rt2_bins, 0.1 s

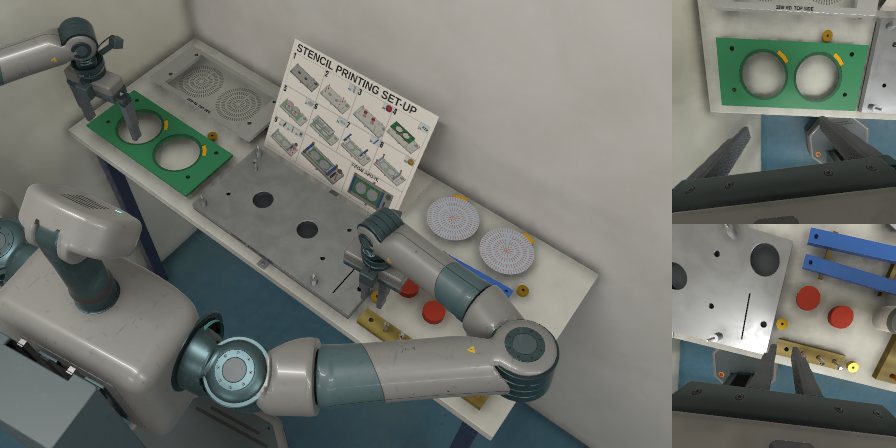R 424 -311 86, 0 1 -100, -8 -100 -1, 28. L 520 438 159, 0 0 -100, 0 -100 0, 128. Base. Camera -203 -545 1339, 50 26 -83, 46 -89 0

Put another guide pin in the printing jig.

0 124 121 128 128 128 128 200 128 128 128 128 128 128 0 128 128 128
